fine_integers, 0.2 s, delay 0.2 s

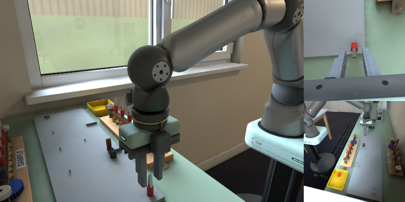R 672 37 856, 0 0 -100, -100 -1 0, 28. Camera 863 333 1143, -52 -79 -33, -84 55 0
67184,3692,85595,22276,-22134,6,2780

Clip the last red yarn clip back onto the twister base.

67181,3618,82238,22290,-22140,33,2780
